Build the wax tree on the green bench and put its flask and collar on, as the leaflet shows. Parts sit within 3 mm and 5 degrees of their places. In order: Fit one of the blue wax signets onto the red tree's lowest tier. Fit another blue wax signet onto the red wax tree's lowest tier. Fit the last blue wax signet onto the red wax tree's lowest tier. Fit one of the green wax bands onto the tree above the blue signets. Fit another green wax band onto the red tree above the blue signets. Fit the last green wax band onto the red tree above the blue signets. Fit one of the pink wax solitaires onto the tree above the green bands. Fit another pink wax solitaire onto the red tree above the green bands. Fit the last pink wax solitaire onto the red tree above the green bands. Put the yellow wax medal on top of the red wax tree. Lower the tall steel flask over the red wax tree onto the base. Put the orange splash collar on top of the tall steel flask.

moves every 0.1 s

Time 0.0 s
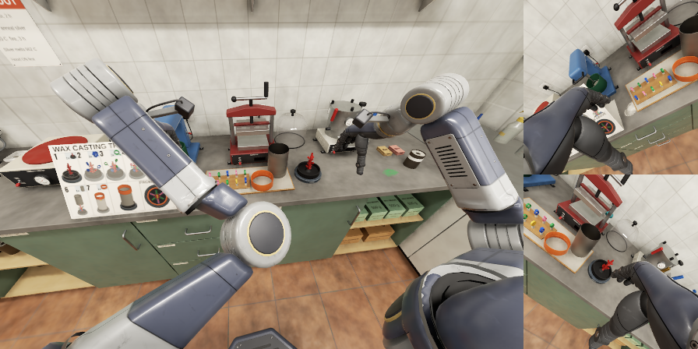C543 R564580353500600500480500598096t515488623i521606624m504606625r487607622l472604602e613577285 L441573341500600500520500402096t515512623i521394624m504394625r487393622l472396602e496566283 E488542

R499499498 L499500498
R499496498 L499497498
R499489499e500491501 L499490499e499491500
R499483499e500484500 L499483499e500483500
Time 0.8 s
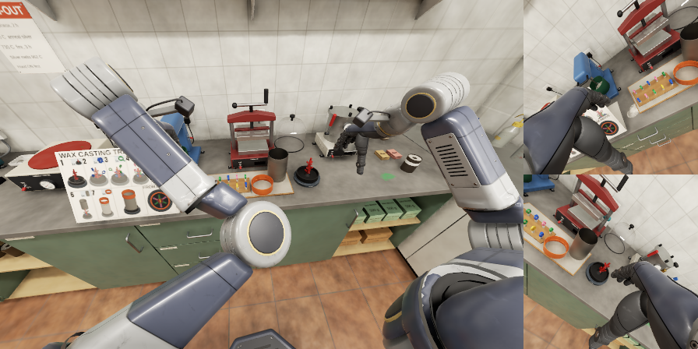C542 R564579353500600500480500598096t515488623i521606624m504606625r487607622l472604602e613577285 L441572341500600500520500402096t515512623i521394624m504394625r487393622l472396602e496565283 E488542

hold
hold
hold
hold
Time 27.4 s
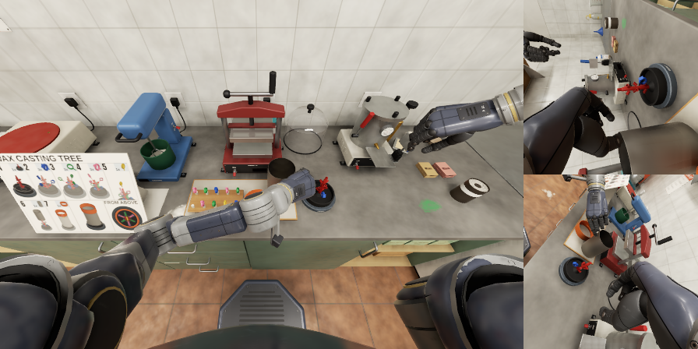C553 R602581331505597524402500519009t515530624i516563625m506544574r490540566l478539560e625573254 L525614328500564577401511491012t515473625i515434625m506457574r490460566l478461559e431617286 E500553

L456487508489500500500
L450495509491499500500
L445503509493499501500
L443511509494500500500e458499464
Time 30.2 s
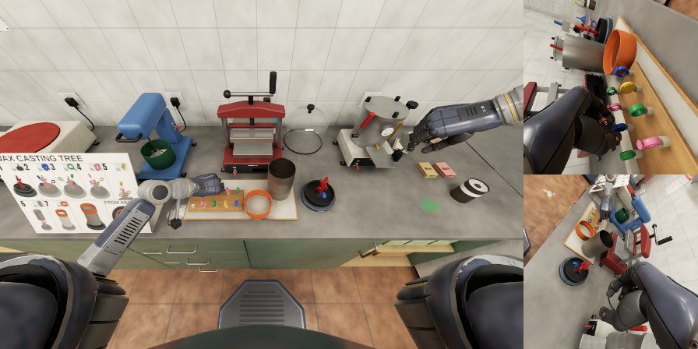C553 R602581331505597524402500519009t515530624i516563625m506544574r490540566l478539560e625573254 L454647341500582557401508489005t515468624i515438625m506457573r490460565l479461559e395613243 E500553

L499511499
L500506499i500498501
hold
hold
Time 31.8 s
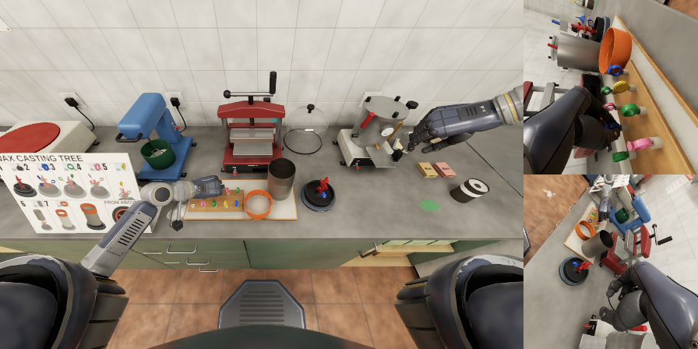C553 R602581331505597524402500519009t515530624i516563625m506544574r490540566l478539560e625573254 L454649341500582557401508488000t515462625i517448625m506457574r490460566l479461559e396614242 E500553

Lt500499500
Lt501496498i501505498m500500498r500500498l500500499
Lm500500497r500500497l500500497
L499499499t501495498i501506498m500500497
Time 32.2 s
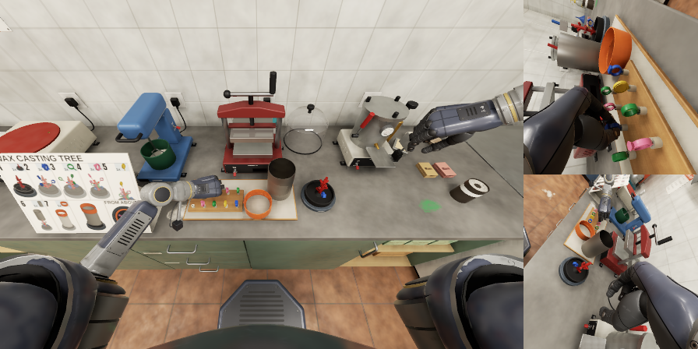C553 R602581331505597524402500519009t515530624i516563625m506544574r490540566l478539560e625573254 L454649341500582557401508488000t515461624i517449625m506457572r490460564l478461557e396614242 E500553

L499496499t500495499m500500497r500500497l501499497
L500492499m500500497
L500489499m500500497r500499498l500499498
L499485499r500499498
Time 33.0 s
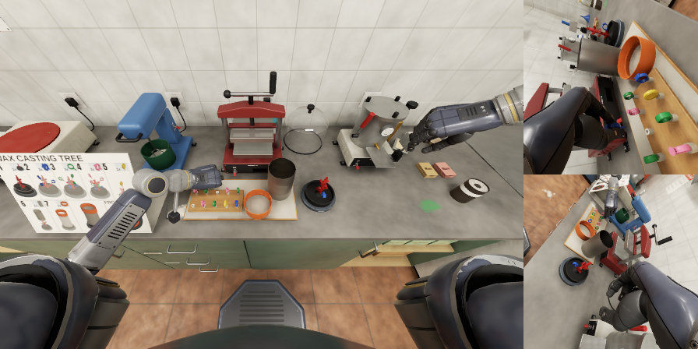C553 R602581331505597524402500519009t515530624i516563625m506544574r490540566l478539560e625573254 L458633341499583556401508486000t515461624i517449625m506456567r490458560l478460554e392610247 E500553

L528473501497496498500
L536476502496495498500
L545476502496493497500
L551474502495492497500
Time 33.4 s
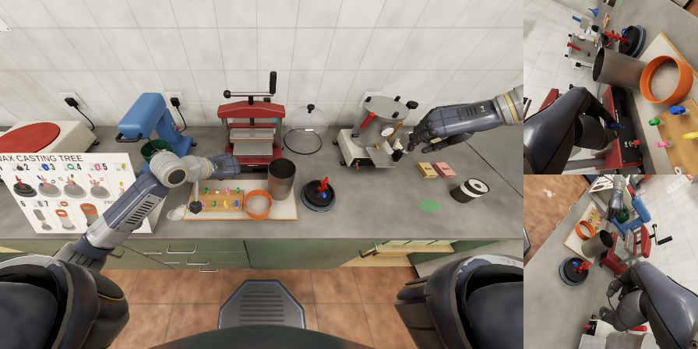C553 R602581331505597524402500519009t515530624i516563625m506544574r490540566l478539560e625573254 L476623342497586550403511477000t515461624i517449625m506456567r490458560l478460554e395608264 E500553

L553473502495492497500
L554473502495492496500
L554475502495492496500e536483554
L553477501494491496500e541480550
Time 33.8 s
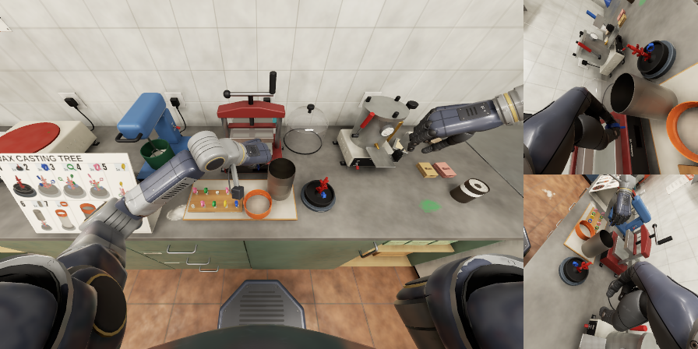C553 R602581331505597524402500519009t515530624i516563625m506544574r490540566l478539560e625573254 L499611343496591542408512464000t515461624i517449625m506456567r490458560l478460554e409603289 E500553

L551484501493489495500r500500499e544484540
L548491501492487494500e545489530
L542496502490485493500e543493521
L536500502488483492500e540495514
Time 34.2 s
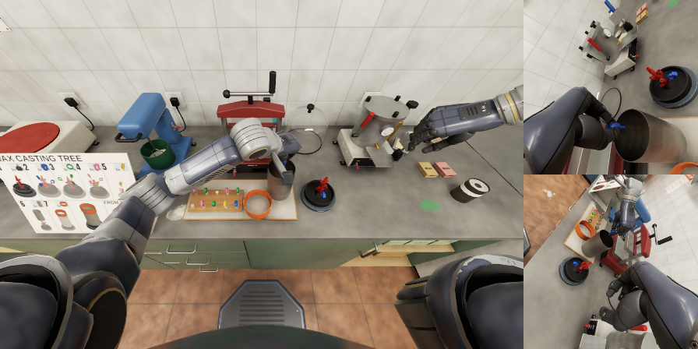C553 R602581330505597524402500519009t515530624i516563625m506544574r490540566l478539560e624573254 L520608344497596527419513443000t515461624i517449625m506456567r490458559l478460554e429597303 E500553

L534506502487481491500e538498509
L533512502486480491500
L533521503486480491500
L533529503487480491500
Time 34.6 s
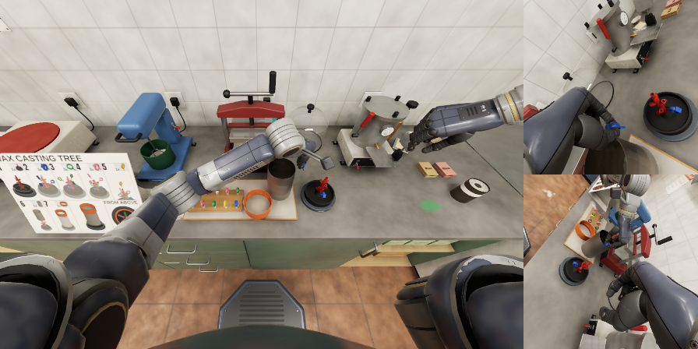C553 R602581330505597524402500519009t515530624i516563625m506544574r490540566l478539560e625573254 L536616345505600506442507419000t515461624i517449625m506456567r490458559l478460554e445597306 E500553

L531535502488481492500
L526538501489484493500
L519537500492488495500
L512533500495492496500e510507493
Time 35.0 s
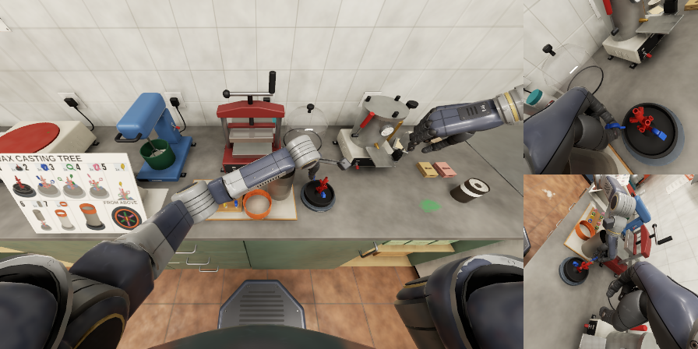C553 R602581330505597524402500519009t515530624i516563625m506544574r490540566l478539560e624573254 L547632345513599492461498408000t515461624i517449625m506456567r490458559l478460554e456602302 E500553

L505526499498496497500
L501519499500498499500
L500510499
L499502499500500500500
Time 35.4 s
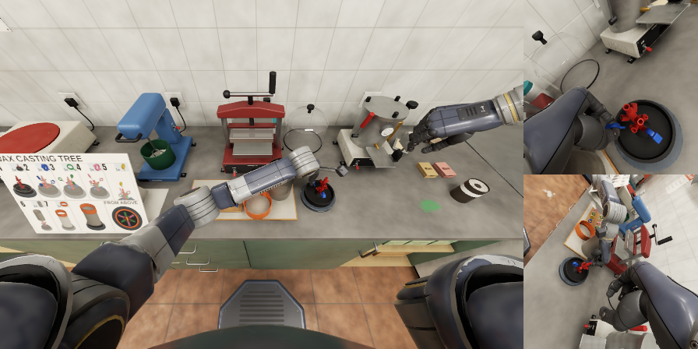C553 R602581330505597524402500519009t515530624i516563625m506544574r490540566l478539560e624573254 L548639346515598491464497407000t515461624i517449625m506456567r490458559l478460554e457605300 E500553

hold
hold
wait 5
L500500498500502499500
L502502497501503498500
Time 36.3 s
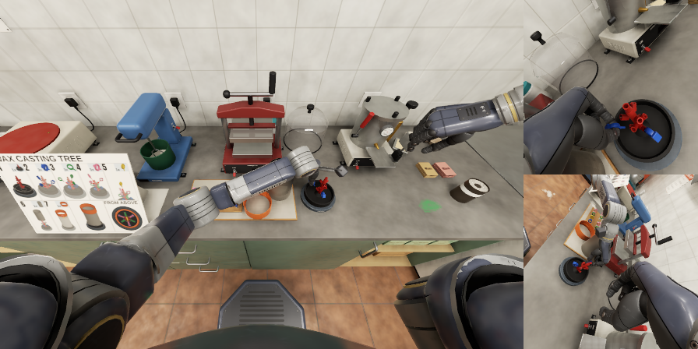C553 R602581330505597524402500519009t515530624i516563625m506544574r490540566l478539560e624573254 L548640345516598491462498407000t515461624i517449625m506456567r490458559l478460554e457605300 E500553

L503503497501502498500
L502503497500501499500
L502503497499501499500
L503504497
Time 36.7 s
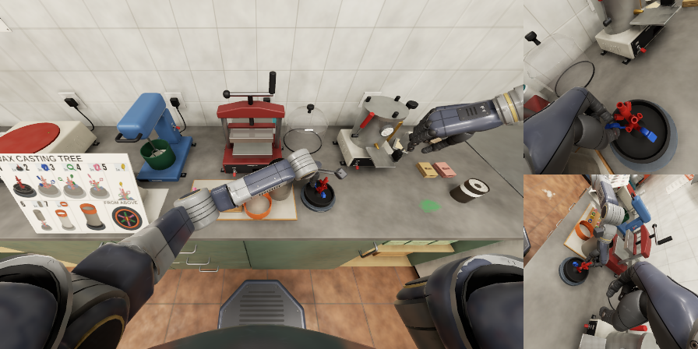C553 R602581330505597524402500519009t515530624i516563625m506544574r490540566l478539560e624573254 L550642345517598490460498408000t515461624i517449625m506456567r490458559l478460554e457606299 E500553

L502504497499500498500
L501503498
L501502498499499498500
L501502498499500497500
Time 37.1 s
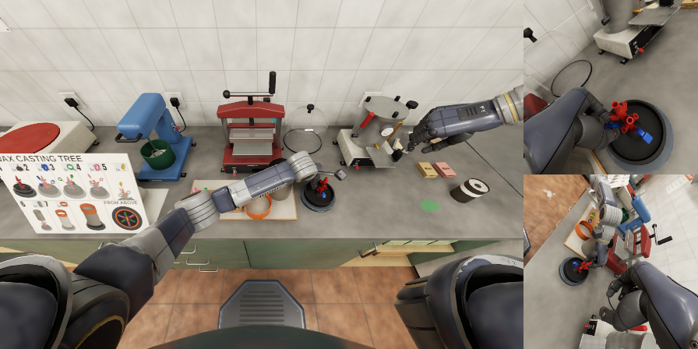C553 R602581330505597524402500519009t515530624i516563625m506544575r490540566l478539560e624573254 L551643344520597489461498408000t515461624i517449625m506456567r490458559l478460554e457607298 E500553

L499502499498500495500
L497501500496500493500
L497500500497500494500
L498500499498500497500
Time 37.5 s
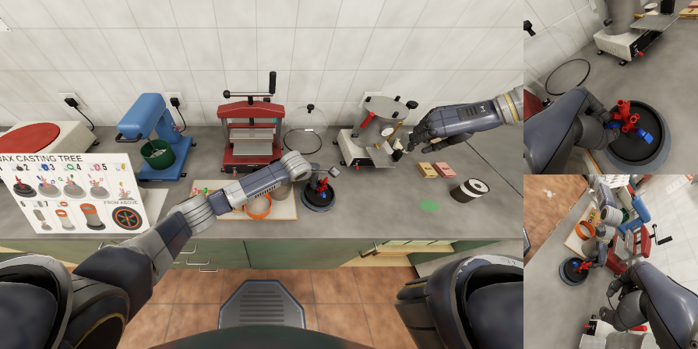C553 R602581330505597524402500519009t515530624i516563625m506544574r490540566l478539560e625573254 L551644344528595485461497408000t515461624i517449625m506456567r490458559l478460554e455609296 E500553

L499499499
hold
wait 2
Lt500497499i500503499
Lt499500500i500501500
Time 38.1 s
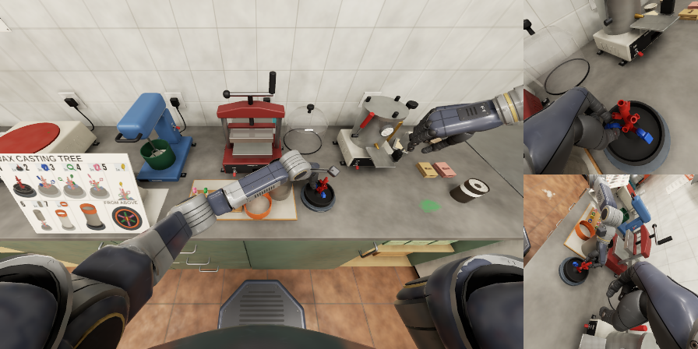C553 R602581330505597524402500519009t515530624i516563625m506544574r490540566l478539560e624573254 L551644344528595484461496408000t515461624i517449625m506456567r490458559l478460554e454609296 E500553

Lt500502500i500498500
Lt500503500i500497500
Lt501504500i500496500
Lt501508500i499490500m500500502r500500502l500500501
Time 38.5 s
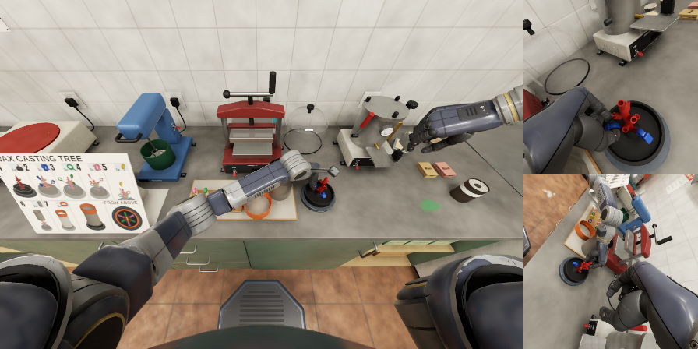C553 R602581330505597524402500519009t515530624i516563625m506544574r490540566l478539560e624573254 L551644344528595484461497408000t515464624i517446625m506456567r490458559l478460554e454609296 E500553

Lt500508500i498489500r500502503l501501503
Li499491500m500500502r500502503l501502503
Li499495500m500500502r500502503l501501503
Lm500500502r500500502l500500502
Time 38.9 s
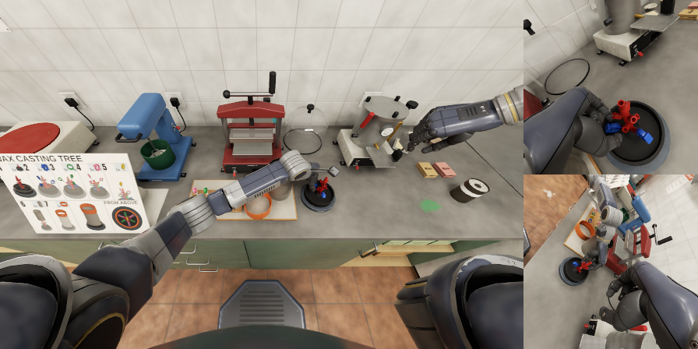C553 R602581330505597524402500519009t515530624i516563625m506544574r490540566l478539560e624573254 L551644344528595484461497408011t515472624i515435625m506456570r490461563l479461558e454609296 E500553

Lt500501500m500500502r500500502
Li500499500m500500502l500500501
Lm500500502r500500502l500500501
Lm500500502
L497495500r500499501
L495486501m500500501
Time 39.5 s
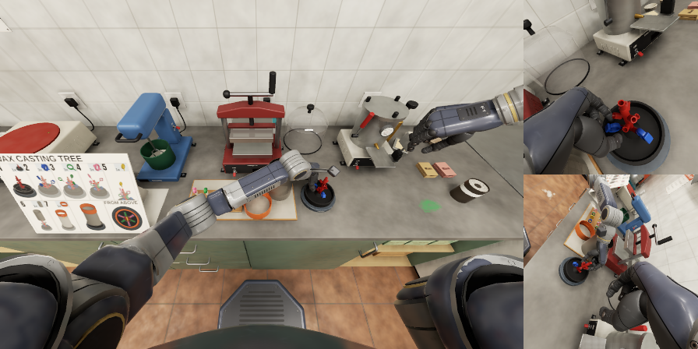C553 R602581330505597524402500519009t515530624i516563625m506544574r490540566l478539560e624573254 L551643344528595484461496408012t515472624i515434625m506456573r490460566l479461559e454609296 E500553

L492476503m500501501
L488468505e493489510
R494501499 L484464504501501500500e491488511
R486504498 L481464499501503501500m500500501e489490509
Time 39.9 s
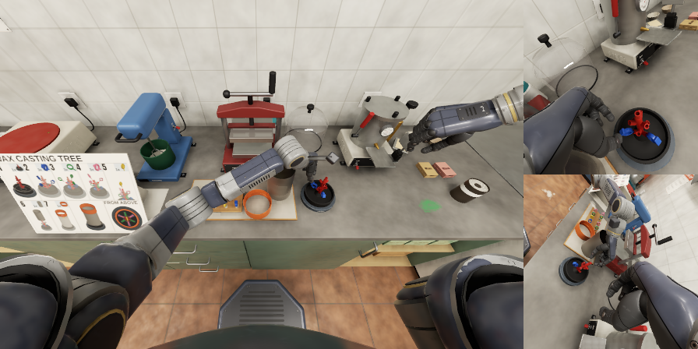C553 R601581330505597524402500519009t515530624i516563625m506544574r490540566l478539560e624573254 L546630346528595485460497408012t515472624i515434625m507457574r490460566l479461559e451605300 E500553

R475508498501500500500 L478464494502504501500e487491507
R465511498 L474463492503506502500
R455514497501499500500 L468467489503507503500
R447518497e494518506 L462473487504509503500
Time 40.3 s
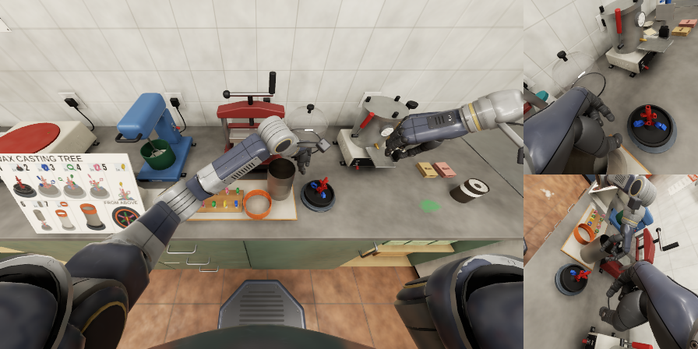C553 R587587330505597525402500519009t515530624i516563625m506544575r490540566l478539560e623579254 L535615343524596487453500412012t515472624i515434625m507457574r490460566l479461559e444602302 E500553

R442520497501499501500e494517506 L457479485505510504500
R441521497502499501500e493516509 L452485483505511504500
R442521496502499501500e491515513 L448488482505512504500
R442520496502499501500e490513517 L444488481506513505500
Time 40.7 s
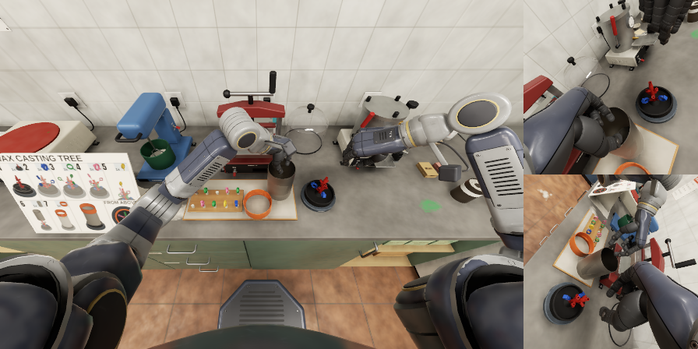C553 R562596329504596527401499517009t515530624i516563625m506544575r490540566l478539560e620586258 L514607337517598492439504421012t515472624i515434625m507457574r490460566l479461559e429604298 E500553

R442520497502499501500e489511521 L442488480506513506500
R441520497502499501500e487510525 L441488479506514506500
R441521497e484509529 L441487479506514505500
R442521497502499501500e481508531 L441487480506514505500
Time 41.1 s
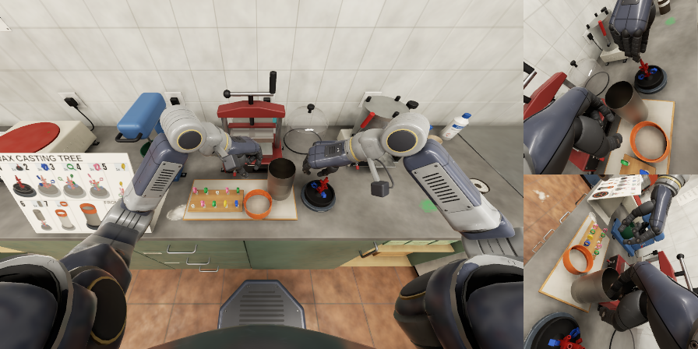C553 R536606328503596529401498516009t515530624i516563625m506544575r490540566l478539560e614590269 L488602328508600500424506435012t515472624i515434625m507457574r490460566l479461559e414606289 E500553

R442521497e478508533 L441487480507514505500
R443522497502499501500e473509534 L441487480507514505500e466496470
R443523497e469510533 L441487480506513505500e459487466
R443524497502499500500e465511532 L441487480506513505500e454478459
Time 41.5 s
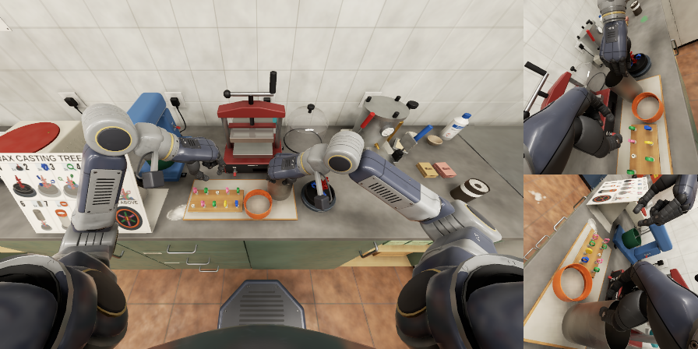C553 R510616327501595531401497514009t515530624i516563625m506544575r490540566l478539560e603594284 L462596320501599510412506453012t515472624i515434625m507457574r490460566l479461559e398605275 E500553

R445524497502499500500e462511529 L442487480506513505500e458476455
R448524497e461511524 L444488480506513505500e463474451
R454523498501500501500e463511519 L451489482505512504500e473476454
R461520499502499501500 L459490485504510503500e482480463
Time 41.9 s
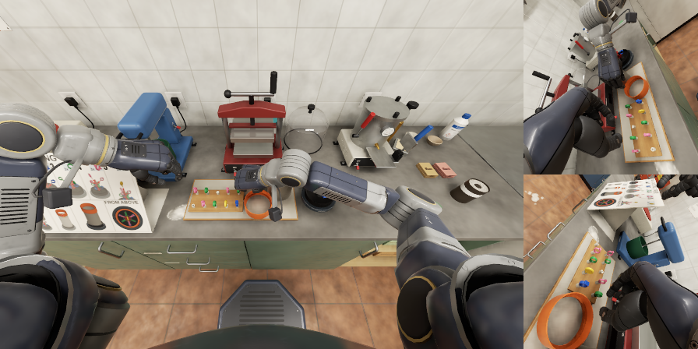C553 R487626326501595533401496513009t515530624i516563625m506544575r490540566l478539560e587598296 L438591312497598520404503471012t515472624i515434625m507457574r490460566l479461559e383594254 E500553

R470521499 L468492489503507503500e489485473
R479525500 L477494492502505503500e492488481
R487525500 L487496495502503502500e495492488
R495521500 Le498496495
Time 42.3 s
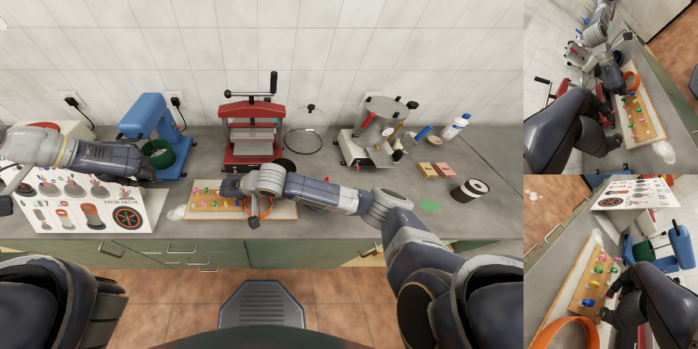C553 R476636326500594534401496512009t515530624i516563625m506544575r490540566l478539560e578603297 L427588309495597524402500480012t515472624i515434625m507457574r490460566l479461559e379589244 E500553

R499514499 L500499499
R501506499
hold
hold
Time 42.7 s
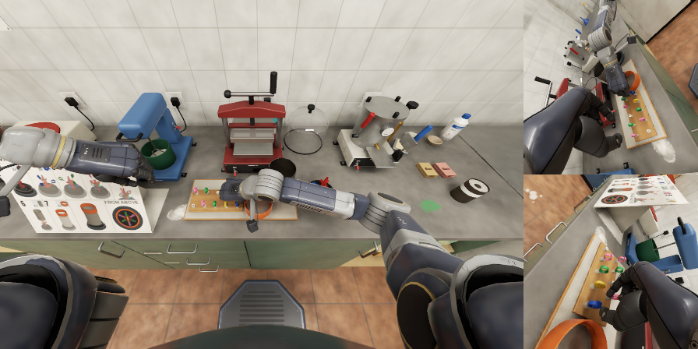C553 R476641326500594534401496512009t515530624i516563625m506544575r490540566l478539560e577605296 L426588309495597524402500480012t515472624i515434625m507457574r490460566l479461559e379589244 E500553

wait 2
L502499498
R502499500 L504499498
R503499500 L504500499
hold
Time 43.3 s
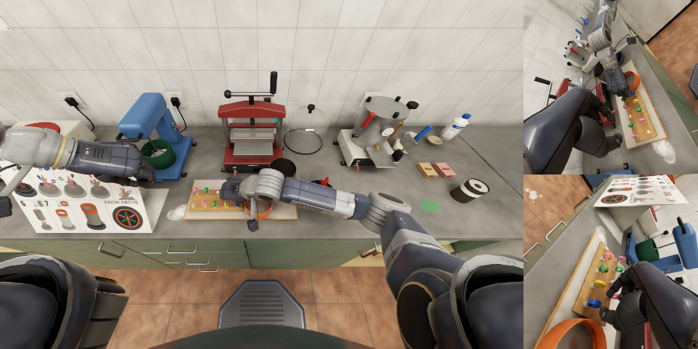C553 R476640326500594534401496512009t515530624i516563625m506544575r490540566l478539560e578605296 L427588309495597524402500480012t515472624i515434625m507457574r490460566l479461559e379589244 E500553

hold
R501500499
R501504499t500502500i500499500l500500499
R501510499501500500500t500505499i500496499m500500497r500501498l501501498
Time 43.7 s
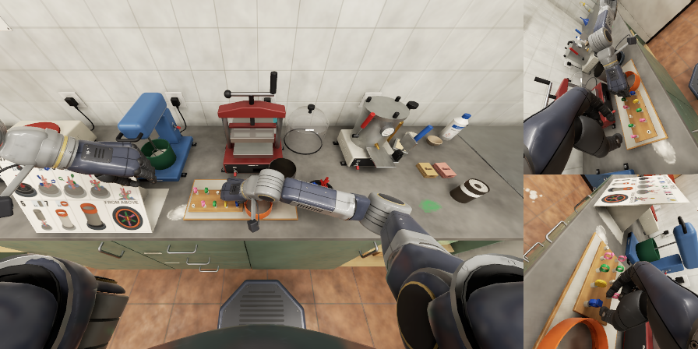C553 R476642326500594534401496512008t515531624i516563625m506544574r490540566l478539559e578605295 L427588309495597524402500480012t515472624i515434625m507457574r490460566l479461559e379589244 E500553

R502513499t500501500i499500500m501500500r500501500l501500500
R502514499t500504499i500497499m500500498r500500499l500500499
R501513499t500499500i500501500m500500501r500500501l500500501
R501511499t500503499i500497499m500500499r500500499l500500499
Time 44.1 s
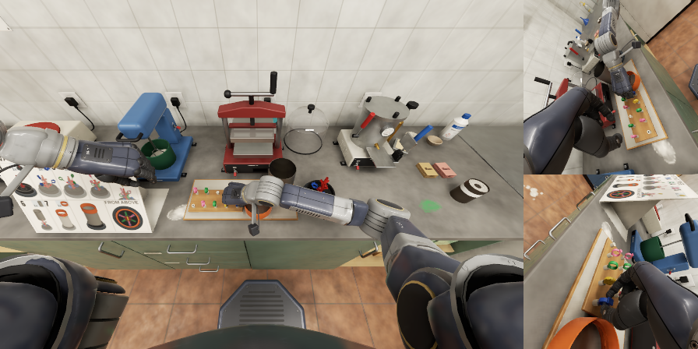C553 R476648326500594535401496512004t515533623i516561624m506544573r490540565l479539559e578608293 L427588309495597524402500480012t515472624i515434625m507457574r490460566l479461559e379589244 E500553

R501506499i500498500m500500497r500500497l500500498
Rl501500497
Rt500501500m500500497r500500497
Rt499495501i499504501m500500504r500500503l500500503
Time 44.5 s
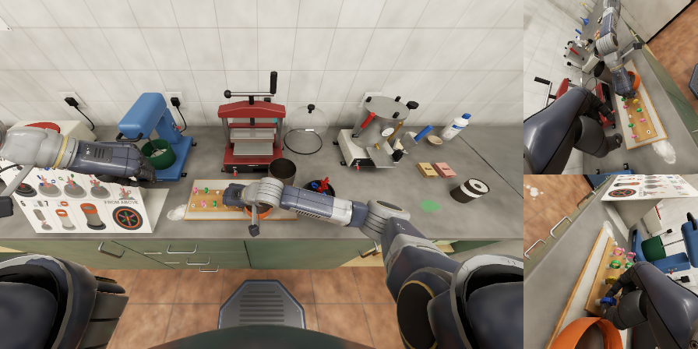C553 R476649327500594535401496512001t516535623i516559624m506544570r490540562l479539556e578608292 L427588309495597524402500480012t515472624i515434625m507457574r490460566l479461559e379589244 E500553

Rt500499501i500500501
Rt500501501i500499501l500500503
Rt500503501i500496501
Rt500504500i501495500
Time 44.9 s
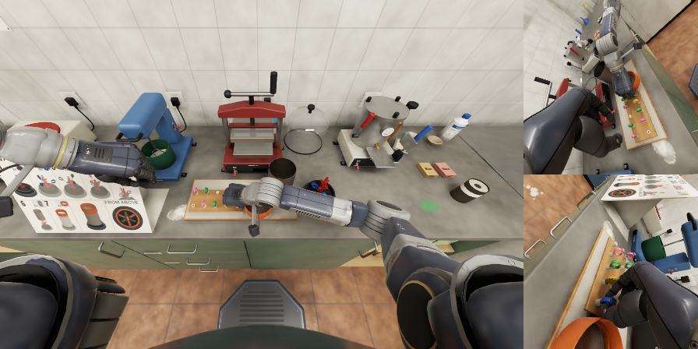C553 R476649326500594535401496512001t515535624i516558626m506544574r490540566l479539560e578608292 L427588309495597524402500480012t515472624i515434625m507457574r490460566l479461559e379589244 E500553

Rt500504500i501494500
Rt500504500i501493499
Rt500504500
Rt500504500i500498500
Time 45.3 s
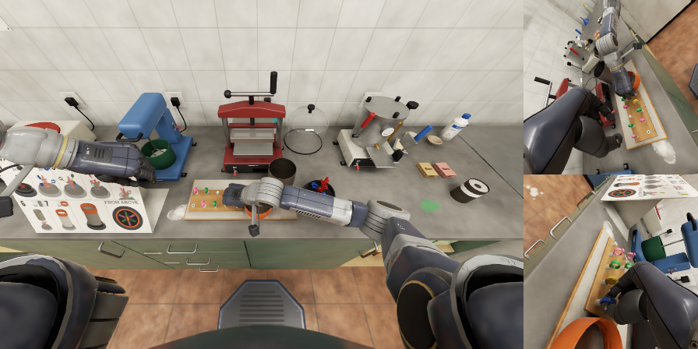C553 R476649326500594535401496512000t515539625i517553626m506544574r490540566l479539560e578608292 L427588309495597524402500480012t515472624i515434625m507457574r490460566l479461559e379589244 E500553

Rt500501500
Rt500505498i501494498m500500498r500500499l500500498
R501499499i501492497m500500497r500500497
R501496499t500507498i501492497m500500497l501500497
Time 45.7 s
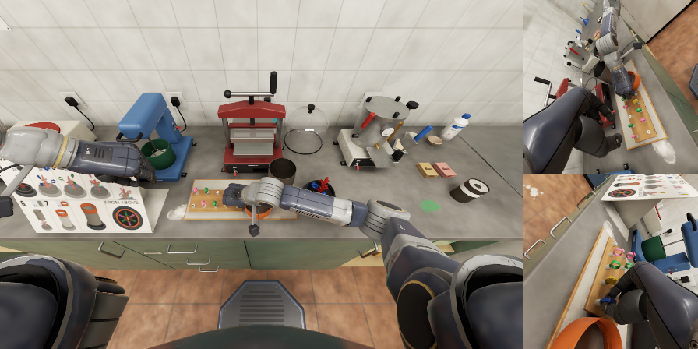C553 R476649326500594535401496512000t515539624i517551625m506544572r490540564l479539558e578608292 L427588309495597524402500480012t515472624i515434625m507457574r490460566l479461559e379589244 E500553

R501492499t501507498m500500497r500500497
R501489499i501494498m500500497r500500497l501500498
R501485499
R502479499m500500497r500501498l500501498
